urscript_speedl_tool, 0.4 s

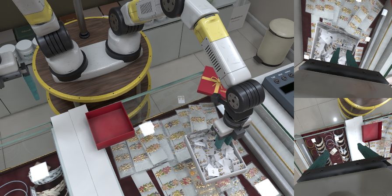R -352 571 422, 0 100 0, 91 0 42, 110. L 262 821 436, 0 100 0, 91 -1 42, 26. Camera 861, 0 79 61, 100 0 0

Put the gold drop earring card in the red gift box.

speedl(in_tool([0.000, 0.000, 0.000, 0.00, 0.00, 0.00]), a=5) # right
rq_move(0) # right
speedl(in_tool([0.000, 0.000, 0.000, 0.00, 0.00, 0.00]), a=5) # left
rq_move(179) # left
